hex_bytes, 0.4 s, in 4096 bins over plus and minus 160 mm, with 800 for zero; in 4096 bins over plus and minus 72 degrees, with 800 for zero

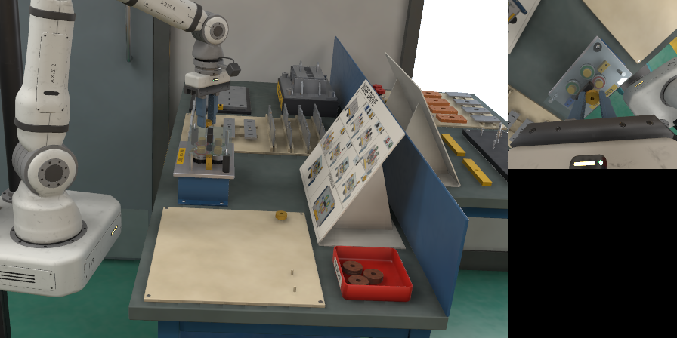R -83 516 1541, 1 100 -1, -64 -1 -77, 25. Base. Camera 685, 2 38 92, 100 -6 0

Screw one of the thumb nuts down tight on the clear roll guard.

4F75B880C8047FA335FFB800800800
